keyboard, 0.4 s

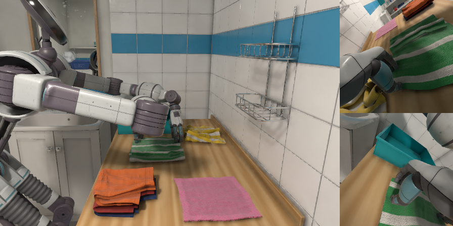R -186 521 1336, 1 100 1, 10 -1 100, 50, tips 21 23 153, 29 93 155, 6 93 155. L 37 521 1339, 1 100 0, -28 0 96, 50, tips 21 -23 153, 29 -93 155, 6 -93 155. Base. Camera 543, 0 26 96, 100 -1 0

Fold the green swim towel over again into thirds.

R> f1 w1 x12 thumb 0 5 0 index 0 -6 0 middle -1 -8 0 L> a1 w1 k1 x12 thumb 0 -4 0 index 0 9 0 middle 0 9 -1
